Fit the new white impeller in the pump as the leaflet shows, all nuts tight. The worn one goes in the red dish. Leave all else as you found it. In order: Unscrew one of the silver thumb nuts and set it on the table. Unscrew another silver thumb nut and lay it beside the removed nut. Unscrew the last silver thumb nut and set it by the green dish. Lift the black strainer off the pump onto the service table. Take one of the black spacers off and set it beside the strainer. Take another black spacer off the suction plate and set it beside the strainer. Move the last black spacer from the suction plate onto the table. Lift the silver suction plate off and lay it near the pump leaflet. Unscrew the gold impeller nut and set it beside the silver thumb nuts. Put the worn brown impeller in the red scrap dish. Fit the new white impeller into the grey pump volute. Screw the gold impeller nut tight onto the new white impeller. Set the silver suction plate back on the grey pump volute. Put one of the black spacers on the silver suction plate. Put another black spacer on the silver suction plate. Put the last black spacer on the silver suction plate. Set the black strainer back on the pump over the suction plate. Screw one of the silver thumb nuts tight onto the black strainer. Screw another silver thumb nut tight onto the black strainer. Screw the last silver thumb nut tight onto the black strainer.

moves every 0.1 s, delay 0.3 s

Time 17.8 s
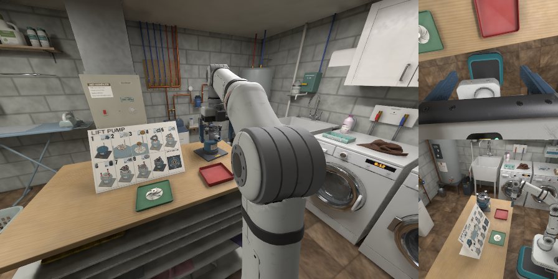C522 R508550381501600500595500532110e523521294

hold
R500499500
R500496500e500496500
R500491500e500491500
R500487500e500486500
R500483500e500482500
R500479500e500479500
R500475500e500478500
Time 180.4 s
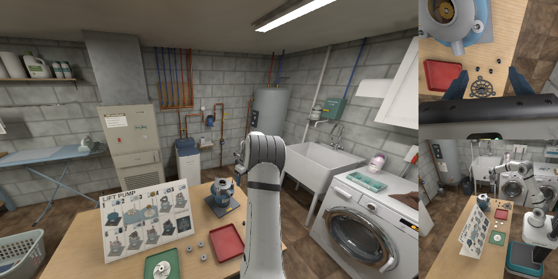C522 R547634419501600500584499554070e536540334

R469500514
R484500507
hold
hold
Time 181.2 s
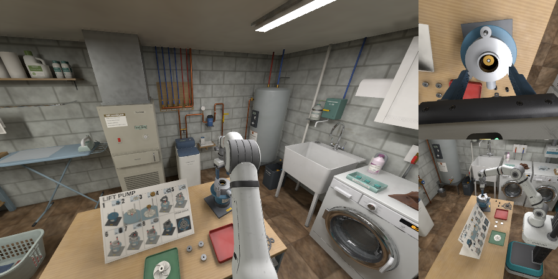C522 R521634431500600500584500554070e525547342

R501523500
R500524500
R500521500
R500518500
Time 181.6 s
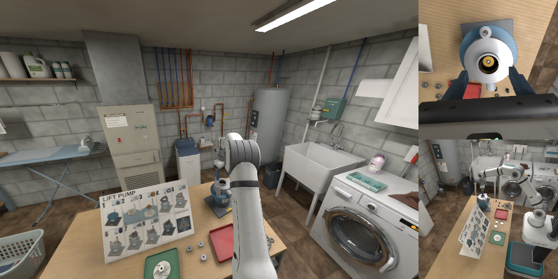C522 R521637431500600500584500554070e525547343

R500511500
hold
hold
R500499500500500500460
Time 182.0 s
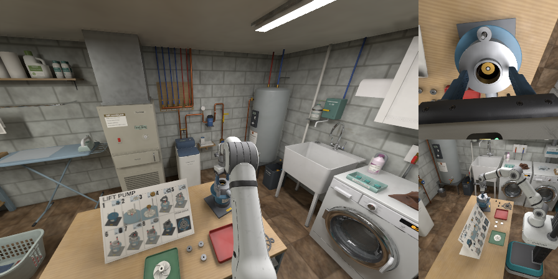C522 R521646431500600500584500554070e525550346

R500500500500500500460
R500500500500500500460
R500499499500500500460
R501499500500500500460
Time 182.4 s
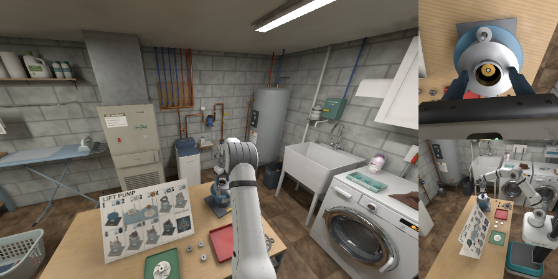C522 R521647431500600500584500554070e525550346

R501500500500500500490
R500500500500500500490
R500500500500500500490
hold
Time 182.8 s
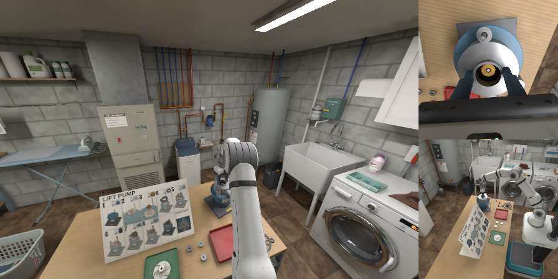C522 R521647431500600500584500554052e525550346

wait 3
R500486500
R500471499
R499460498
R496461494
R487472483
